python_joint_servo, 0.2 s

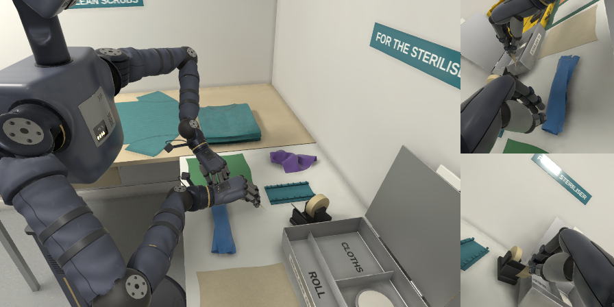R joints 49 32 -94 115 -38 -66 95, 512 10 1004, 67 25 -70, 66 24 71, 0, tips 15 41 126, 21 50 125, 4 48 126, -13 47 122, -28 49 110. L joints 77 60 -125 131 -6 -35 80, 382 130 931, 14 -14 -98, -71 67 -20, 3, tips 15 -38 125, 21 -56 126, 4 -56 126, -13 -56 122, -28 -59 109. Torso joints 812. Base. Camera 496 -663 1611, -6 83 -56, 100 6 -1
right.servo_j([0.847, 0.554, -1.633, 2.001, -0.657, -1.155, 1.650])
right.gripper.move(0.000)
right.move_thumb(0.015, 0.041, 0.126)
right.move_index(0.021, 0.050, 0.125)
right.move_middle(0.004, 0.048, 0.126)
right.move_ring(-0.013, 0.047, 0.122)
right.move_little(-0.028, 0.049, 0.110)
left.servo_j([1.337, 1.041, -2.180, 2.278, -0.100, -0.609, 1.398])
left.gripper.move(0.003)
left.move_thumb(0.015, -0.038, 0.125)
left.move_index(0.021, -0.056, 0.126)
left.move_middle(0.004, -0.056, 0.126)
left.move_ring(-0.013, -0.056, 0.122)
left.move_little(-0.028, -0.059, 0.109)
torso.move(0.812)
base.move(0.000, 0.000, 0.000)

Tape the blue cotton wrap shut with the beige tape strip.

right.servo_j([0.759, 0.553, -1.676, 2.024, -0.794, -1.246, 1.680])
right.move_thumb(0.016, 0.055, 0.122)
right.move_index(0.020, 0.042, 0.123)
right.move_middle(0.005, 0.044, 0.124)
right.move_ring(-0.013, 0.048, 0.122)
left.servo_j([1.385, 0.990, -2.198, 2.215, -0.072, -0.477, 1.353])
left.gripper.move(0.004)
left.move_thumb(0.015, -0.037, 0.125)
left.move_little(-0.028, -0.060, 0.109)
